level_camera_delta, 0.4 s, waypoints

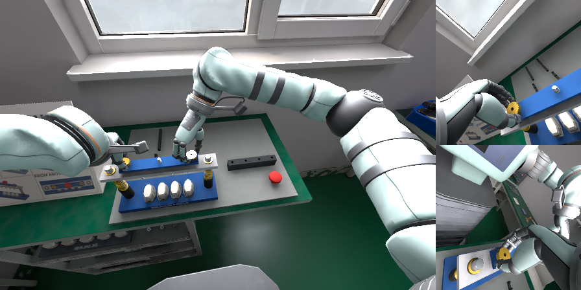R -59 345 265, 0 100 0, -68 0 -73, 22, tips 12 22 105, 20 57 105, 6 57 106. L -222 344 239, 0 100 0, 45 0 -89, 23, tips 13 -22 105, 20 -57 105, 5 -57 106. Base. Head -9 41. Camera 549, 2 76 65, 100 -2 0

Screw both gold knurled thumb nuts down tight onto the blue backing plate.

R500501500500559500482t501513496i499495498m500494497 L500501499500560499483t500491497i499504499m500504498 B500500500
